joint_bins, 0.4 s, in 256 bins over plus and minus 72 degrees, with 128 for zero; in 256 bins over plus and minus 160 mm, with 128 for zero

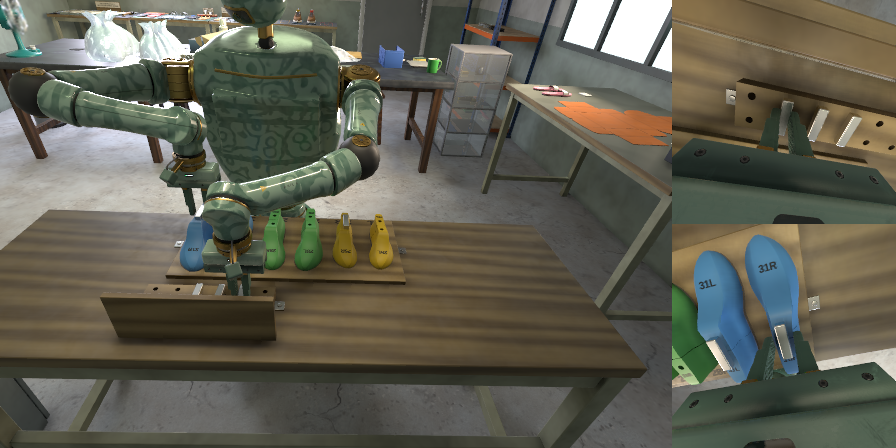R joints 112 42 -105 137 -122 95 -115, 365 -148 97, 0 0 -100, 0 -100 0, 27. L joints 92 2 -87 62 111 -105 -87, 586 -9 42, 0 0 -100, 0 -100 0, 13. Torso joints 209. Base. Camera 1116 157 590, -82 3 -57, 1 100 5

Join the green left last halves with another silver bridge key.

128 128 128 128 128 128 128 62 130 128 129 129 131 125 130 1 128 128 128 128
